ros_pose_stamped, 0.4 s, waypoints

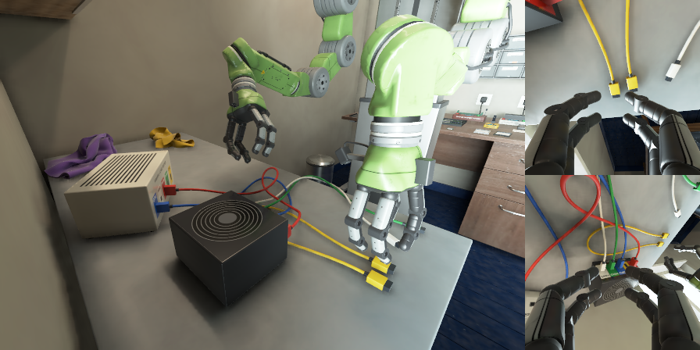R 576 -76 146, 35 51 -78, -30 85 42, 37, tips 19 -26 146, 18 26 146, -18 26 146, -18 -25 146. L 588 236 82, 7 12 -99, -98 19 -4, 32, tips 19 24 146, 18 -24 147, -18 -24 147, -18 24 147. Base. Camera 913 319 325, -62 -66 -41, -72 69 -2
right_pose: {position: {x: 0.5756, y: -0.0759, z: 0.1461}, orientation: {x: -0.105, y: 0.939, z: 0.250, w: 0.212}}
right_gripper: {position: 0.0366}
right_thumb: {thumb_x: 0.0187, thumb_y: -0.0264, thumb_z: 0.1464}
right_index: {index_x: 0.0184, index_y: 0.0262, index_z: 0.1461}
right_middle: {middle_x: -0.0184, middle_y: 0.0256, middle_z: 0.1463}
right_ring: {ring_x: -0.0184, ring_y: -0.0254, ring_z: 0.1463}
left_pose: {position: {x: 0.5876, y: 0.2358, z: 0.0821}, orientation: {x: -0.634, y: 0.770, z: 0.026, w: 0.066}}
left_gripper: {position: 0.0325}
left_thumb: {thumb_x: 0.0187, thumb_y: 0.0244, thumb_z: 0.1464}
left_index: {index_x: 0.0184, index_y: -0.0241, index_z: 0.1467}
left_middle: {middle_x: -0.0184, middle_y: -0.0242, middle_z: 0.1470}
left_ring: {ring_x: -0.0184, ring_y: 0.0242, ring_z: 0.1468}
base: {forward: 0.0000, left: 0.0000, turn_left: 0.000}

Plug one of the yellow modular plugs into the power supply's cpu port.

right_pose: {position: {x: 0.5753, y: -0.0762, z: 0.1460}, orientation: {x: -0.106, y: 0.938, z: 0.250, w: 0.213}}
right_gripper: {position: 0.0365}
right_index: {index_x: 0.0184, index_y: 0.0263, index_z: 0.1461}
right_middle: {middle_x: -0.0184, middle_y: 0.0253, middle_z: 0.1463}
right_ring: {ring_x: -0.0184, ring_y: -0.0251, ring_z: 0.1462}
left_pose: {position: {x: 0.5866, y: 0.2576, z: 0.0620}, orientation: {x: -0.712, y: 0.698, z: 0.051, w: 0.049}}
left_gripper: {position: 0.0326}
left_thumb: {thumb_x: 0.0187, thumb_y: 0.0243, thumb_z: 0.1464}
left_index: {index_x: 0.0184, index_y: -0.0240, index_z: 0.1468}
left_middle: {middle_x: -0.0184, middle_y: -0.0249, middle_z: 0.1468}
left_ring: {ring_x: -0.0184, ring_y: 0.0245, ring_z: 0.1468}
base: {forward: 0.0004, left: -0.0003, turn_left: 0.000}
